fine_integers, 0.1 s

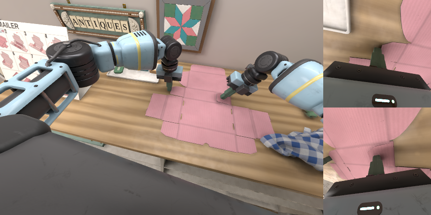R 649 -138 21, -2 38 -93, 9 -92 -38, 0. L 625 124 16, 0 -5 -100, 9 -99 5, 0. Base. Head 18 54. Camera 187 23 467, 56 18 -81, 31 -95 0
64862,-13837,2145,-27507,-1260,71,0,62467,12361,1621,30916,1410,-6,0,0,0,0,3161,9456

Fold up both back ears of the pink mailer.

64770,-13526,1620,-27450,-1278,130,32,62475,11824,2296,29311,1334,117,32,3,2,0,3156,9452
